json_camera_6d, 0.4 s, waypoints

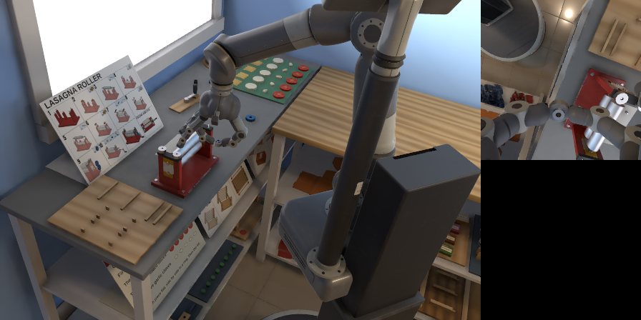R -68 -49 1305, -10 78 62, -98 -18 7, 19, tips 0 -25 158, 30 101 174, 0 18 160, -30 111 168. Base. Camera 1870, 8 -78 -62
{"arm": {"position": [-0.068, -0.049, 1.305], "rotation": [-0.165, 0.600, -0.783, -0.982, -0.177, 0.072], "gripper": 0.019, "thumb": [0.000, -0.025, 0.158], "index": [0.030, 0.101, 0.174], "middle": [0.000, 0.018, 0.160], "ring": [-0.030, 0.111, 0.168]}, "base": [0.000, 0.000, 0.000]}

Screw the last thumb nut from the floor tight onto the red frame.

{"arm": {"position": [-0.068, -0.049, 1.304], "rotation": [-0.165, 0.599, -0.783, -0.982, -0.176, 0.072], "gripper": 0.005, "thumb": [0.000, -0.022, 0.157], "index": [0.030, 0.101, 0.174], "middle": [0.000, 0.013, 0.158], "ring": [-0.030, 0.111, 0.168]}, "base": [0.119, 0.000, 0.000]}
